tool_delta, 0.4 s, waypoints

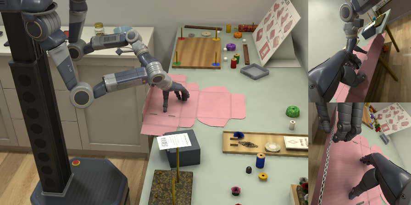R 40 962 1492, 5 100 -4, 61 0 79, 96, tips 13 -13 122, 21 106 124, 3 107 126, -13 107 121, -28 104 102. L -49 909 1588, 18 94 -30, -49 35 80, 19, tips 18 -32 122, 23 -66 123, 6 -66 122, -10 -40 62, -21 -39 56. Base. Camera 978, -2 54 84, 100 4 0

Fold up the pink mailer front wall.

R501498507500501500500t504503501i500500500m502499500r500500501 L472479516500499500527t496519503i501492502m501492503r500500504l500500504 B500500500
